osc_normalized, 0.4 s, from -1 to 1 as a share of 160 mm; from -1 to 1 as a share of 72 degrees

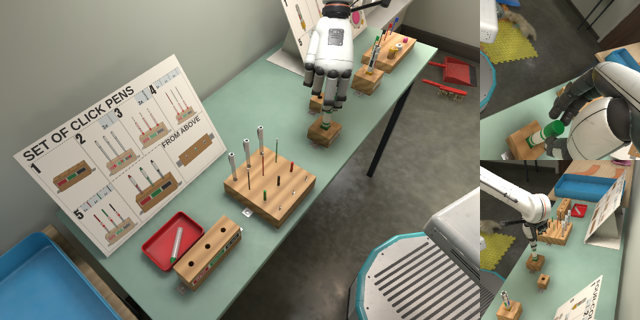R 545 239 148, 1 1 -100, -78 62 0, 28, tips 22 42 177, 34 91 178, 8 92 179, -14 57 93, -30 56 84. Camera 55 743 733, 57 -26 -78, -47 -88 -5

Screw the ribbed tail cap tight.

[0.008, -0.014, -0.001, 0.000, 0.000, 0.000, 0.58, 0.000, 0.000, 0.000, 0.000, 0.000, 0.000, 0.000, 0.000, 0.000, 0.000, 0.000, 0.000, 0.000, 0.000, 0.000]
